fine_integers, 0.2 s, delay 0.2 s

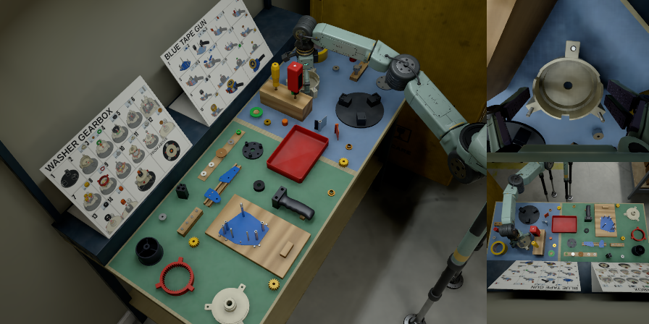R 906 -2 35, -1 0 -100, 75 -66 0, 120. Base. Camera 13 1006 1343, 48 -35 -80, -69 -72 -10
90639,-223,3484,28647,12891,-102,11995,0,0,0

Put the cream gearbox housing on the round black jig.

90629,-306,2041,28656,12887,-79,11997,0,1,0
